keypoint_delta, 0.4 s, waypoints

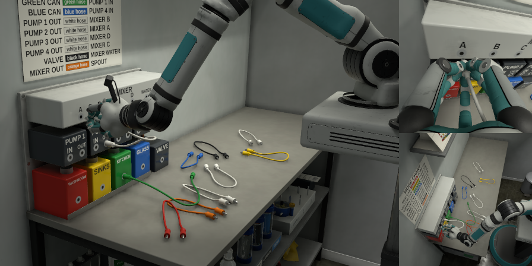R -276 343 1236, -71 25 66, 62 66 42, 11, tips 0 -11 146, 11 -4 146, 9 12 146, -10 12 146, -12 -4 146. Base. Camera 641, 1 29 96, 100 -3 0

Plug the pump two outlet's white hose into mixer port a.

R497502503492491494503503503t500525481i468510472m478472472r523472471l532510473 B500500500
